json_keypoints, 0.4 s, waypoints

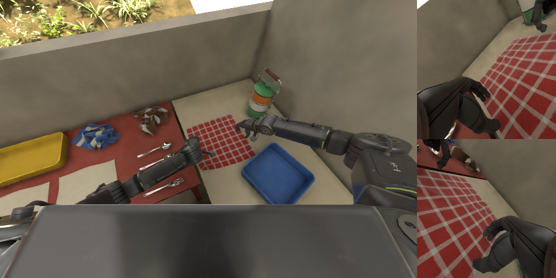R 527 -185 848, 0 1 -100, 79 62 1, 44, tips 13 11 105, 20 68 105, 5 68 106, -8 34 55, -18 33 50. L 439 57 850, 7 -1 -100, -99 -12 -7, 44, tips 13 -11 104, 20 -67 105, 5 -68 105, -9 -34 56, -18 -33 50. Base. Head 0 60. Camera 120 -1 1493, 50 0 -87, 0 -100 0
{"right": {"points": [526.6, -185.2, 968.4, 501.7, -204.3, 848.3, 551.9, -164.8, 848.6], "thumb": [12.5, 11.2, 104.7], "index": [20.0, 67.8, 105.1], "middle": [5.2, 67.7, 105.5], "ring": [-8.1, 33.6, 55.3], "little": [-17.9, 32.6, 49.9]}, "left": {"points": [430.8, 58.3, 969.9, 407.4, 53.2, 848.1, 470.5, 61.1, 852.3], "thumb": [12.6, -11.2, 104.5], "index": [19.8, -67.4, 105.3], "middle": [5.2, -67.8, 104.9], "ring": [-8.5, -33.7, 55.7], "little": [-18.3, -33.0, 49.6]}, "base": [0.0, 0.0, 0.000], "head": [0.000, 1.046]}

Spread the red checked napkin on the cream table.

{"right": {"points": [554.7, -189.3, 960.7, 526.7, -201.4, 840.3, 585.4, -175.5, 841.2], "thumb": [12.5, 10.3, 104.9], "middle": [5.2, 68.1, 105.1], "ring": [-8.2, 33.7, 55.1], "little": [-17.5, 32.7, 49.1]}, "left": {"points": [450.5, 63.9, 961.7, 421.4, 55.6, 841.2, 483.6, 71.6, 842.2], "thumb": [12.8, -11.1, 104.5], "index": [19.8, -67.9, 105.0], "middle": [5.2, -68.0, 104.9], "ring": [-7.9, -33.3, 55.3], "little": [-18.1, -33.0, 49.1]}, "base": [0.0, 0.1, 0.000], "head": [0.002, 1.046]}
